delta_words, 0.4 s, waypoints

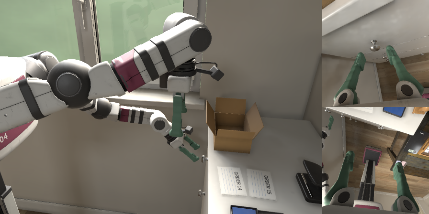R 44 319 552, 0 100 0, -16 0 -99, 100. L 146 682 904, 73 68 -3, -16 14 -98, 56. Camera 779, 0 46 89, 100 0 0

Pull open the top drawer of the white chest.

R right 0 tipaway 0 L right 36 down 34 near 1 tipaway 0
